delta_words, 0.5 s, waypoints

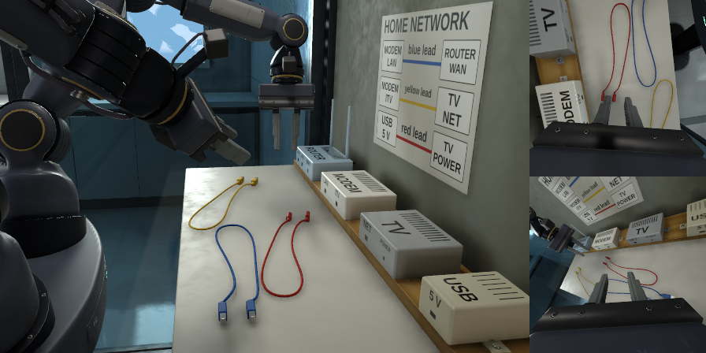R -42 134 610, 53 54 65, 43 49 -76, 34. L 44 201 915, -2 96 -27, -100 1 9, 24. Base. Camera 372, 0 28 96, 100 0 0

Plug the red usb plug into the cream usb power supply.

R left 9 down 44 away 145 tipnear 1 ccw 3 tipleft 11 L right 55 down 94 away 53 tipaway 6 cw 2 B500500500
